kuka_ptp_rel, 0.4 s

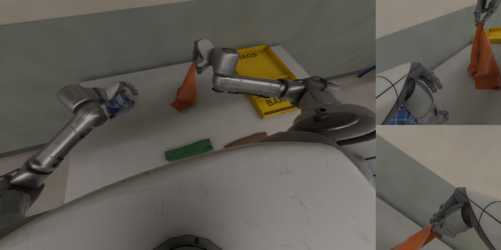R joints 30 58 -48 129 -2 -65 77, 633 -228 1048, 50 8 -86, 86 3 50, 0, tips 17 42 135, 26 53 135, 6 52 136, -11 47 60. L joints 24 46 -39 129 34 -61 46, 562 118 961, 4 -32 -95, -90 41 -18, 49, tips 13 -18 134, 25 -83 136, 6 -84 135, -11 -44 71. Torso joints 784. Base. Camera 114 -19 1461, 41 -14 -90, -31 -95 0

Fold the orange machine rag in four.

R: PTP_REL {A1 -5.43, A2 4.13, A3 2.10, A4 -4.20, A5 0.09, A6 11.03, A7 1.07}
L: PTP_REL {A1 1.26, A2 -3.10, A3 -3.09, A4 -0.02, A5 -5.46, A6 -3.73, A7 1.19}
L: GRIP(49.2)
SET_torso({t1 2.1})
